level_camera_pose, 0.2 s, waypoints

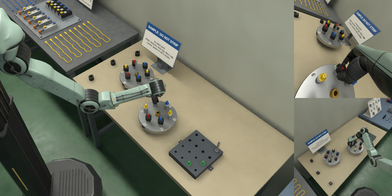R 44 1336 1156, 0 100 0, 14 0 99, 15, tips 20 32 148, 20 80 150, 8 54 75, -13 52 67. Base. Camera 2328, 0 75 66, 100 0 0
R511834539500600500514500599015t500500500i500500500m500500500r500500500 B500500500

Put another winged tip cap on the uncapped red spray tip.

R511835539500600500514500599000t501511498i501490497m500500501r500499500
